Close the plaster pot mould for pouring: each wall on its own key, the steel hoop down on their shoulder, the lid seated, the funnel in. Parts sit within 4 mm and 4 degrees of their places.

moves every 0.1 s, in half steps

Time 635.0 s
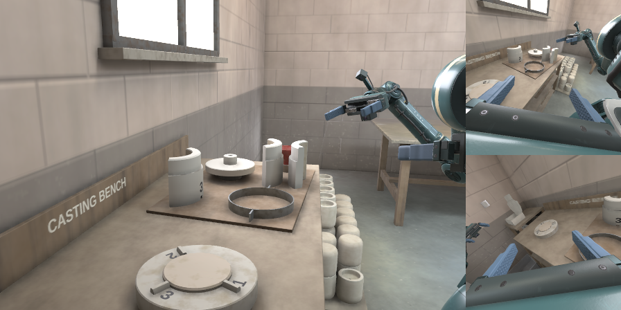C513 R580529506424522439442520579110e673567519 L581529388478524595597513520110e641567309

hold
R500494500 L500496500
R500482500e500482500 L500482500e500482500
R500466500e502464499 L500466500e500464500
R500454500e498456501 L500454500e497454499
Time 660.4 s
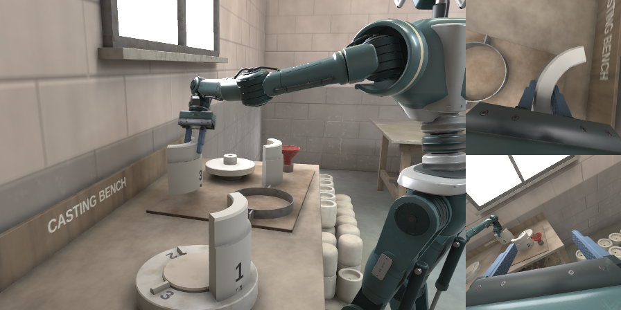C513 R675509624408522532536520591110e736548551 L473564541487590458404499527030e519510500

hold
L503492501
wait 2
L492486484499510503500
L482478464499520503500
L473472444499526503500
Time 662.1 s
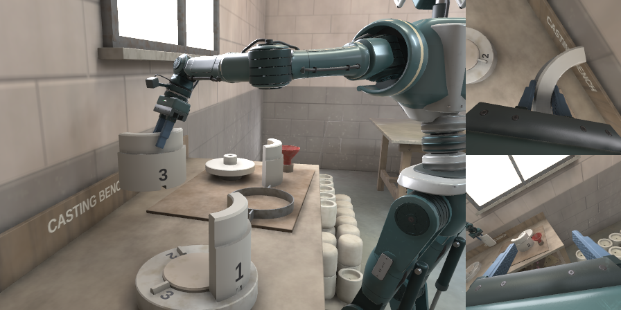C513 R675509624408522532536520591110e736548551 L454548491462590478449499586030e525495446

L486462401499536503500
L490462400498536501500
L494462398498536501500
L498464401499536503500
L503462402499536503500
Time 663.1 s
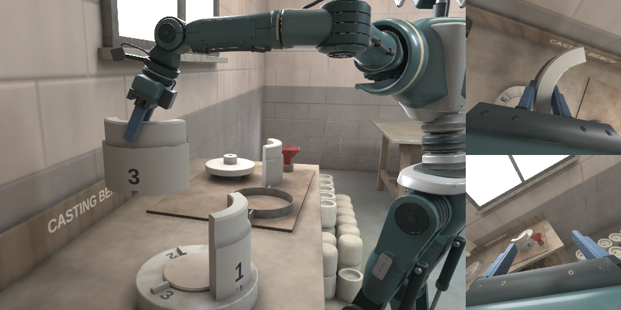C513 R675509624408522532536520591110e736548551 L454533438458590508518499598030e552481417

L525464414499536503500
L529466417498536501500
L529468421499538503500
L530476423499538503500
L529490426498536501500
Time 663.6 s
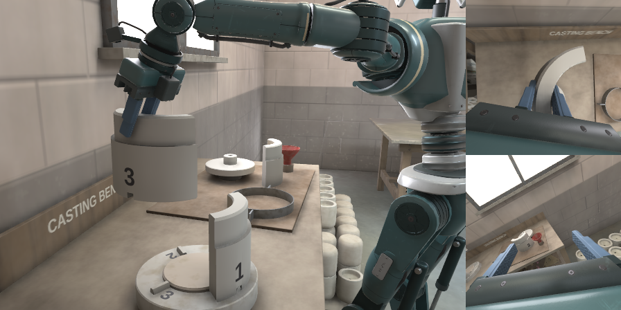C513 R675509624408522532536520591110e736548551 L461526415462590522551500586030e557483414

L525530438500530500500
L521570454500524500500
L517592466500518500500
L515592474499514498500
L519584486499512498500e487542506
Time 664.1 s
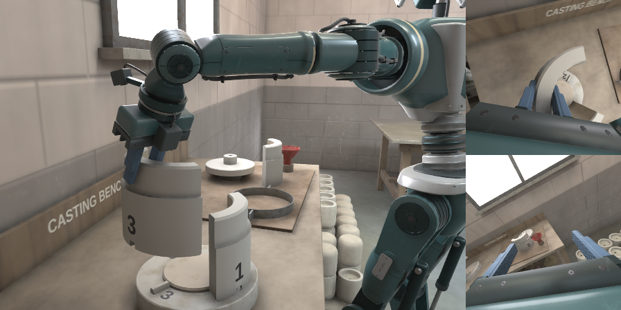C513 R675509623408522532536520591110e736548551 L466546402467589530569501573030e553492416

Re501500502 L520572497499508498500e498538504
L520552506499504498500
L520530509
L514510508
L509502504
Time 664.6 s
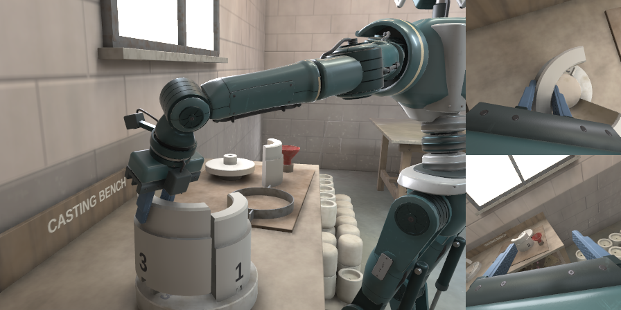C513 R675509624408522532536520591110e736548551 L470560403469590530572501570030e556498414

hold
L503492501
L503492501502500499500
hold
L502492499502502499500
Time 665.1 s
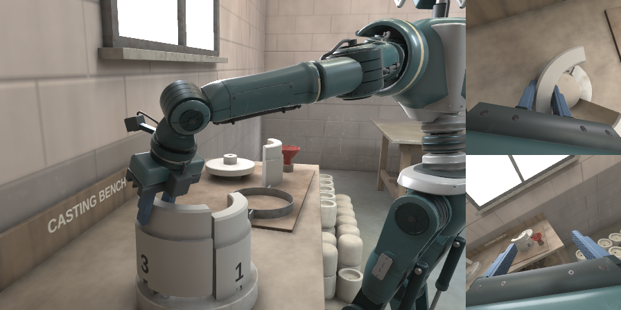C513 R675509623408522532536520591110e736548551 L470561403469590531572501570030e556498415

hold
hold
hold
hold
L504490502
hold
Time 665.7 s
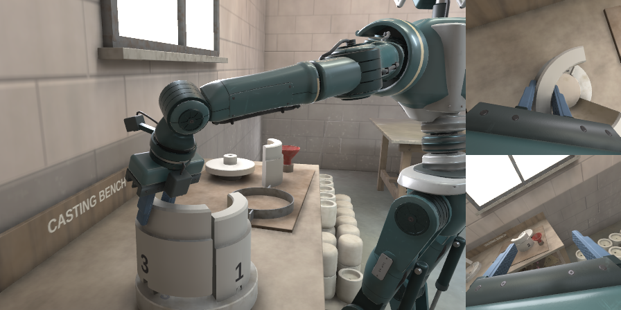C513 R675509623408522532536520591110e736548551 L470561403470590531572500569030e556498415

hold
hold
L504496507502502499500
L507500512
L508502514501502497500
L507502507
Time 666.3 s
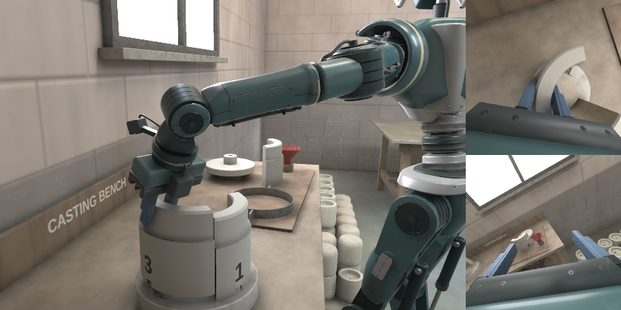C513 R675509624408522532536520591110e736548551 L471563406471590532573499568030e556499414

L503502505
L502502503
L504502502
L506502501
L504502500
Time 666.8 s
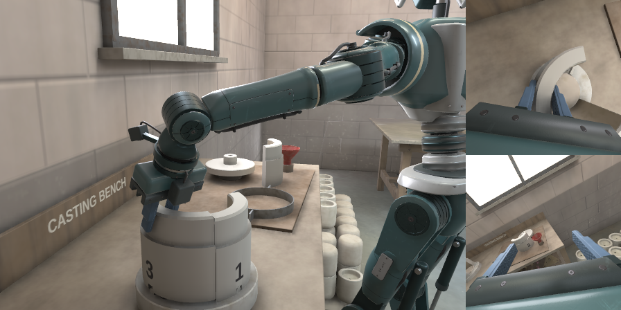C513 R675509623408522532536520591110e736548551 L471565406471590532573499568030e556500414

L503502501
L503500501
hold
hold
L501500502500500500516
hold
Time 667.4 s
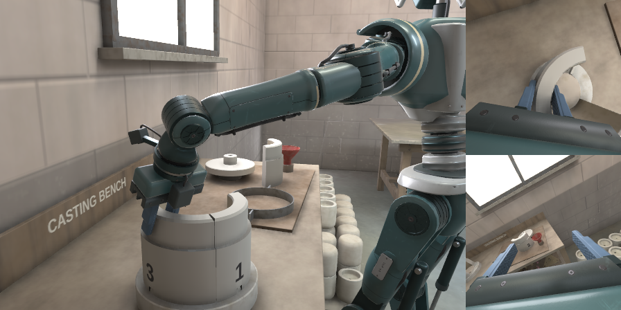C513 R675509624408522532536520591110e736548551 L471566406471590532573499568035e556500415

hold
hold
L502498499
L501476502
L502452503
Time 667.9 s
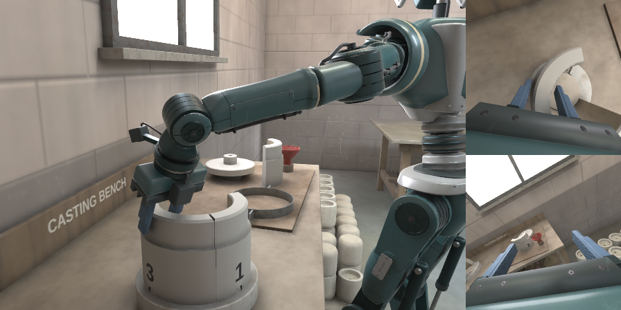C513 R675509624408522532536520591110e736548551 L471564407471590532573499568046e556499414

L506432513500502500500
L511428529500504500503
L519450561500510500500
L527478587500514500500e539488483
L530492599500516500500e536496485
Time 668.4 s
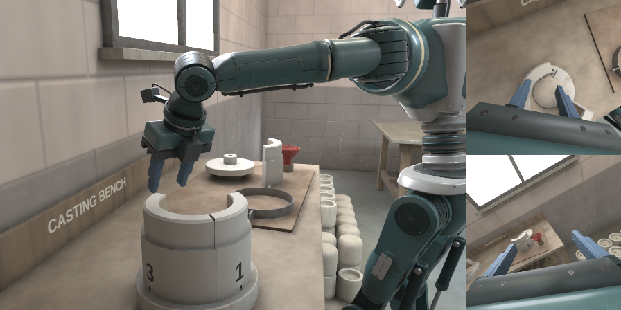C513 R675509624408522532536520591110e736548551 L475551419473591533578500563049e564492410

L532498602500516500500
L532500602502516499500
L532500602502516499500
L532500602500516500500e500492500
L532498602500516500500e498494501
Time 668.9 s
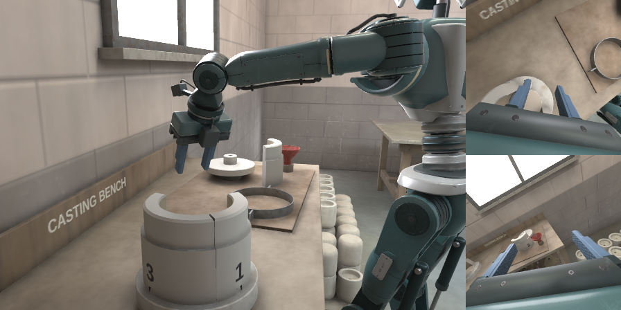C513 R675509624408522532536520591110e736548551 L484550447479591536586500551049e569489409

L532498602500516500500e492498502
L531498601502516499500
L531500601502514499500
L534502601500514500500
L534500601500516500500e466502514
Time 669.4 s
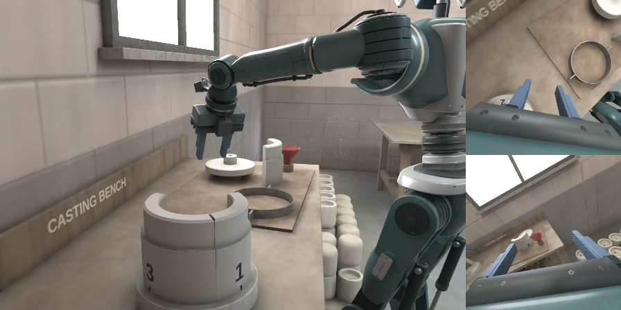C513 R675509624408522532536520591110e736548551 L493550474484591539592500539049e564487411

L534500601500516500500
L536500600500514500500
L538502601499514498500
L538502601499514498500
L537502599502514499500e445510536
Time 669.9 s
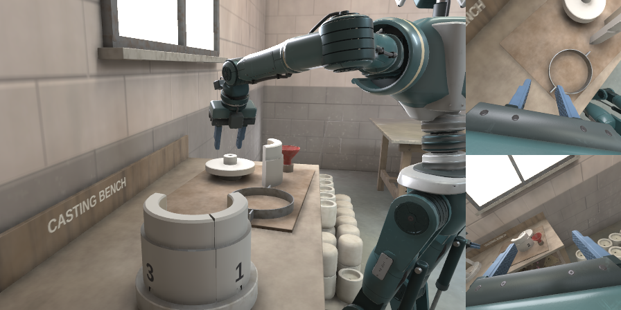C513 R675509624408522532536521591110e736547551 L503550501490591540597500525049e550487418

L539502598502514499500e442516543
L542504599500514500500
L543506598500514500500
L545508597500514500500
L544506595500514500500
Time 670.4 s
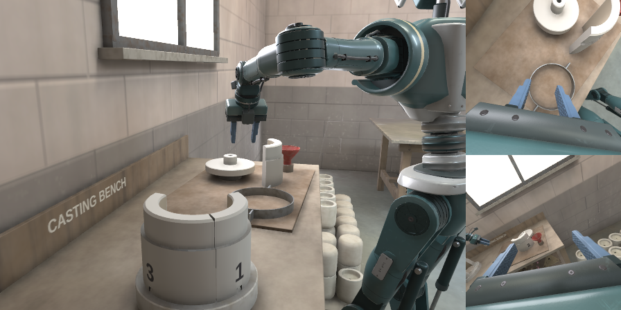C513 R675509624408522532536520591110e736548551 L514552528495591541599500513049e533491432

L545506597500514500500
L547508596500514500500
L549510595500514500500
L548510593500514500500
L549508595501514502500e466508598
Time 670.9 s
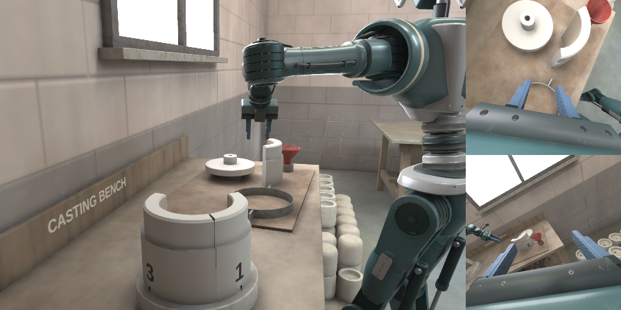C513 R675509624408522532536520591110e736548551 L527554554501591541600500499049e520496456

L549510595501514502500
L549510595500516500500
L549510592502516499500
L547510588502514499500
L544512579500512500500
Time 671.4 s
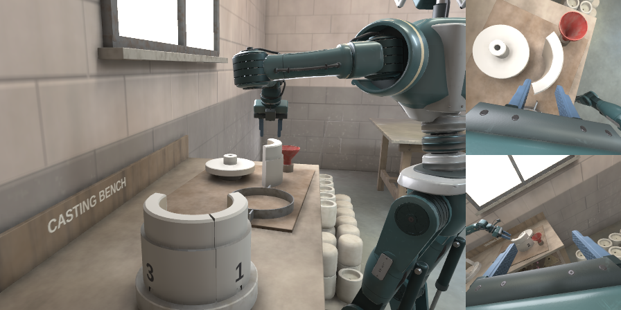C513 R675509624408522532536520591110e736548551 L540557579506591541599500485049e515499484

L535514565500512500500
L524514546500508500500
L515514528500504500500
L507512515
L502508508503502501500
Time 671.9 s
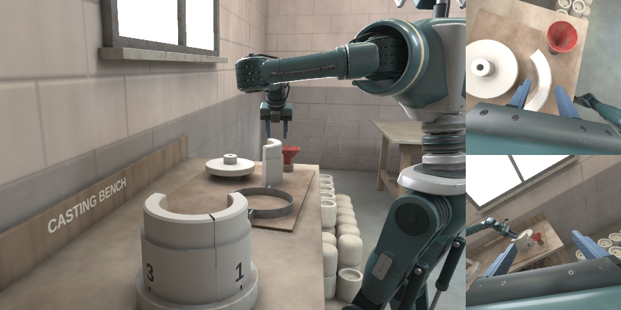C513 R675509624408522532536520591110e736548551 L546560591509591540598500479049e517502498

hold
L502500499500500500500
hold
L500500500
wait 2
L499502498
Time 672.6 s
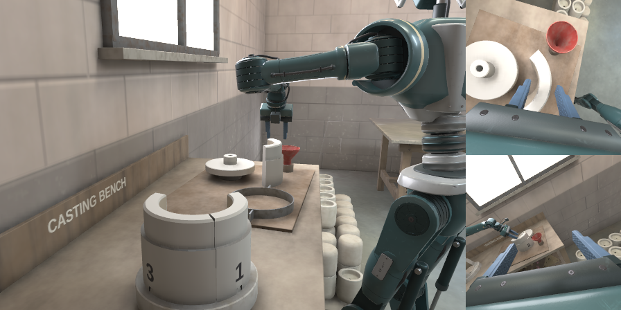C513 R675509624408522532536520591110e736548551 L546561591509591540598500478049e517502498

L497502499
L497502499
hold
hold
L506518499500502500500
L511536498
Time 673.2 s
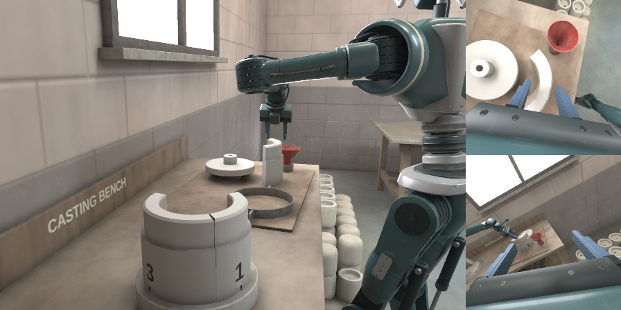C513 R675509624408522532536520591110e736548551 L546563591509591540598500478049e517503497

L509544499500502500500
L503544501e503512505
L500538500
L497528499
L499516498
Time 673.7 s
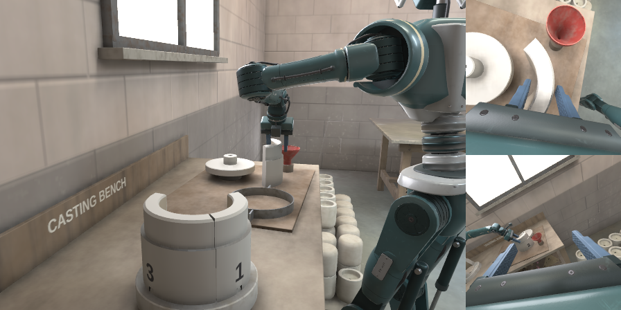C513 R675509624408522532536521591110e736548551 L547573590509591540597500477049e518507499

hold
hold
L500498500500500500460
L500498500500500500460
L500500500500500500460
L500500500500500500461
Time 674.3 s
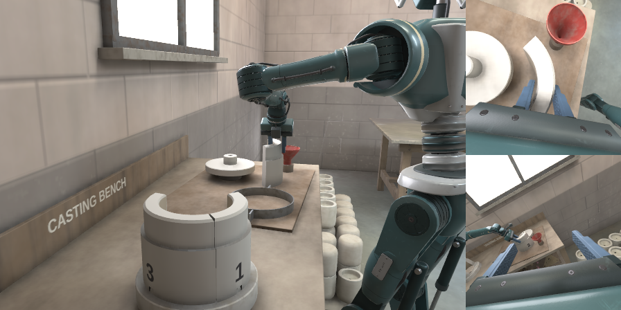C513 R675509624408522532536520591110e736548551 L547574590510591540597500477031e518507499

hold
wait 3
L498486501
L498470501
L499452503
L503446501
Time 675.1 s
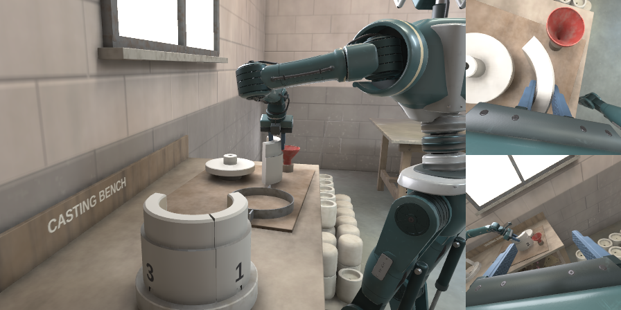C513 R675509624408522532536521591110e736548552 L547569590510592539597500477030e518506498

L502454499
L500470500
L500484500
hold
hold
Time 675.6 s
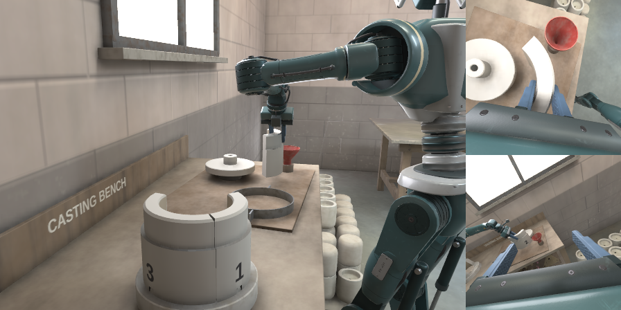C513 R675509624408522532536521591110e736548552 L547564590510591540597500477030e517503498

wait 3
L502494499
hold
hold
L491476485503494501500
L478460469503486501500
L462450450501476502500
L454452437500470500500
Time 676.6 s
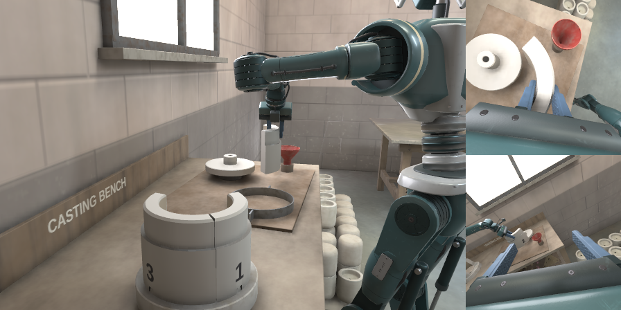C513 R675509624408522532536521591110e736548551 L543558584506591541599500487030e516500491

L443462427500466500500
L439476420501466502500
L436486415501464502500e506484407
L438492411500464500500e513482410
L440492410500464500500
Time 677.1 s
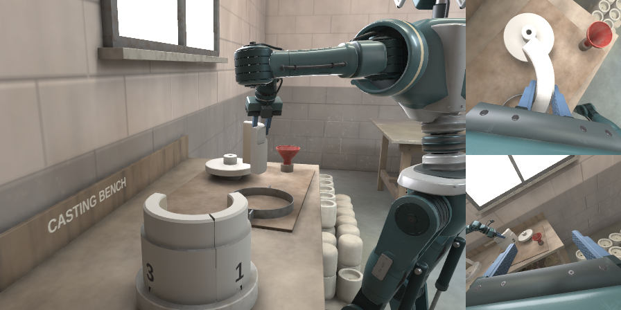C513 R675509624408522532536521591110e736548551 L527553563492591541598500520030e517496467

L440492410500464500500
L442492409498466501500
L445492407499466503500
L449492405501468502500
L449492402500468500500
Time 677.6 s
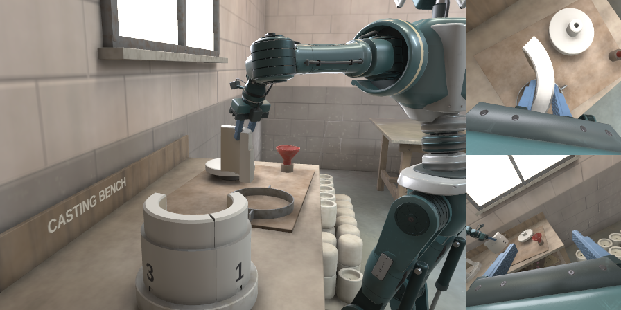C513 R675509624408522532536521591110e736548551 L512552538479591536587499550030e526493443

L453490400498468501500
L455492401498468501500
L460492400500468500500
L462490399500468500500e556494442
L464490395498468501500
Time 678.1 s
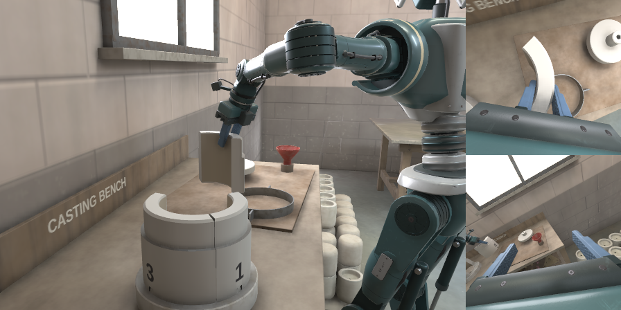C513 R675509624408522532536520591110e736548551 L500551511470591528567499574030e541489425

L467492396499466503500
L472494393498466501500
L475494394498466501500
L475494394498466501500
L477496394500464500500
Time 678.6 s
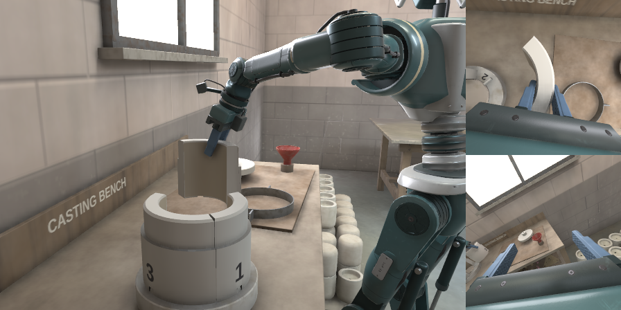C513 R675509624408522532536520591110e736548551 L491551482463591517541500591030e557486414

L482498394500464500500e551498476
L483498396498464501500e543500483
Re501502502 L482498398498464501500e536498485
L486502401498464501500
L489510413499470503500
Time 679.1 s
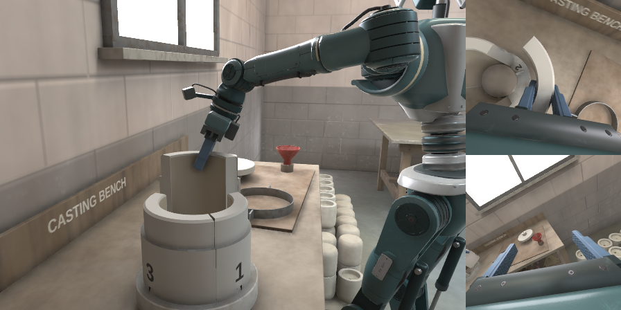C513 R675509624408522532536520591110e736548552 L486553455459591504508499600030e568486409

L496522428500478500500
L497522450500488500500
L500518469498494501500
L502510485
L502502492
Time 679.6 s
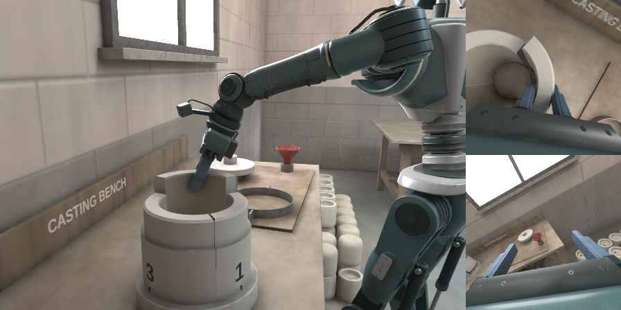C513 R675509624408522532536520591110e736548551 L485560442459591499496499600030e571486408

L502496496
hold
hold
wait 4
L504492502
L504492502497500499500
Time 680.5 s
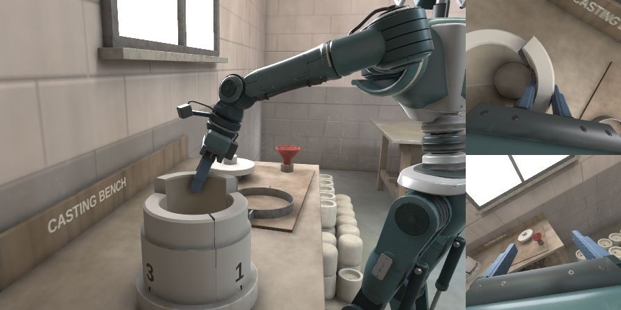C513 R675509624408522532536520591110e736548551 L485560442459591499496499600030e571486408

hold
L500494500
hold
L502500496
L505506490501500502500
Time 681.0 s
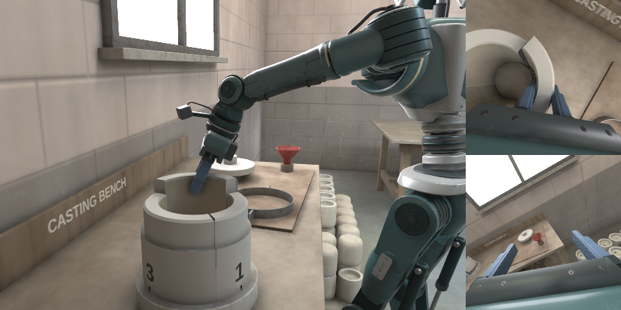C513 R675509624408522532536520591110e736548551 L485561441459591499496500600030e570485409

L506508487
L505508490500498500500
L503506493e502508499
L502506496
L502504496
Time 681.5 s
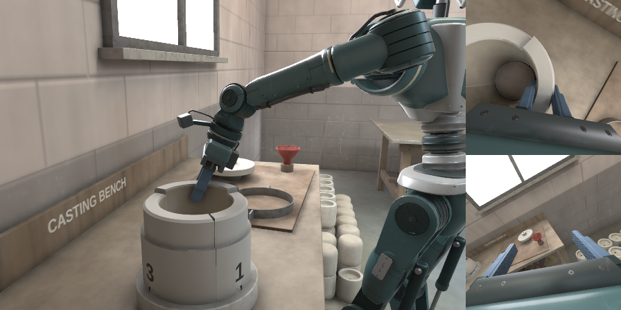C513 R675509624408522532536520591110e736548551 L485565439459591499496499600030e571487408

L502506496
L501506497
L502506499
hold
hold
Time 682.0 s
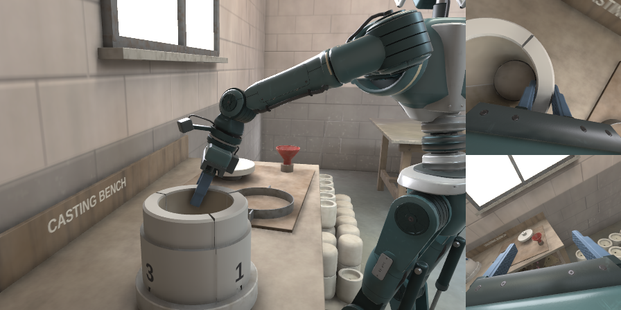C513 R675509624408522532536520591110e736548551 L485567439459591499496499600030e570487408

L502504499500500500516
hold
hold
hold
L500496500
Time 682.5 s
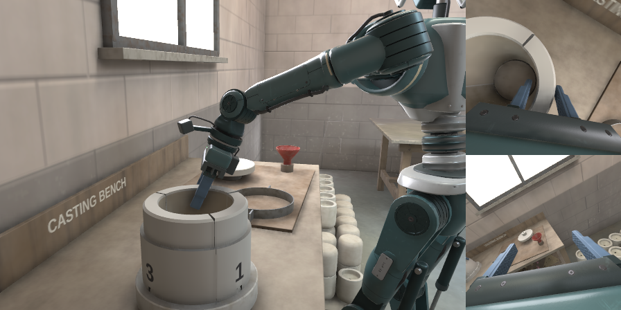C513 R675509624408522532536521591110e736548551 L485567439459591499496500600046e570487408

L500476500
L502452503502502499488
L506434510501508497500
L510430520500516496500e518488496
L515450533499526494500e514494496
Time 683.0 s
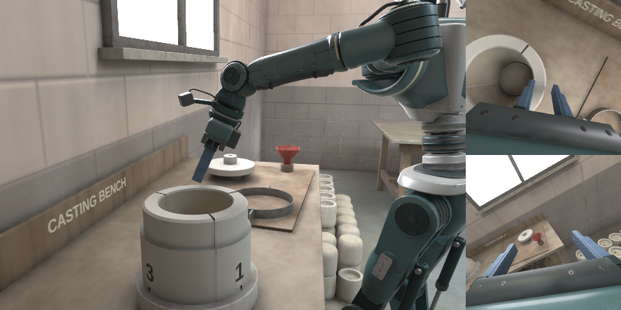C513 R675509624408522532536521591110e736548551 L487553442461592502504499600034e574484408

L521476541500534493500e504498500
L520494544500538493500e498498501
L522502543498538492500e494498501
L523506545498536492500e489498502
L522512543498536492500e483504503
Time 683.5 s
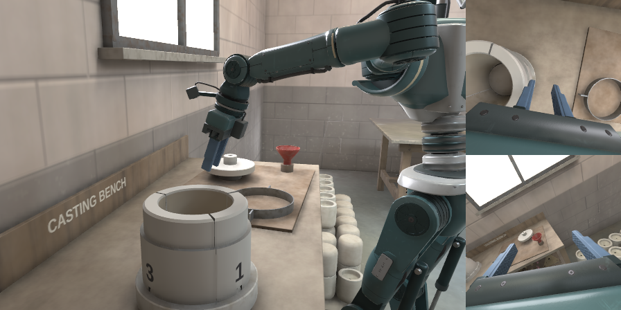C513 R675509624408522532536520591110e736548552 L493552453470595513538499593034e573484408

L522520543496538493500
L523524542496538493500
L523528542496536493500
L522532540496536493500
L522534540494536494500
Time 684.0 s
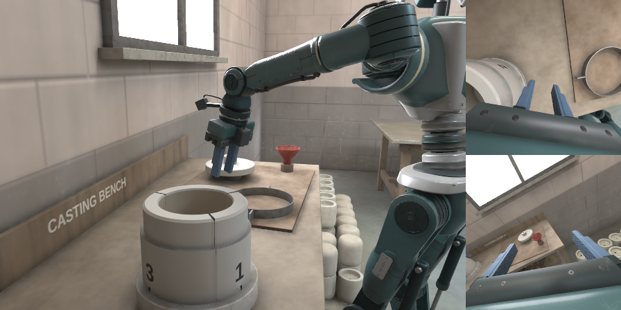C513 R675509624408522532536521591110e736547551 L499559465482597517567500574034e567484410

L522534540494536494500e470508512
L522534540494536494500
L522534540494536494500
L522534540492538495500
L521534541493538497500
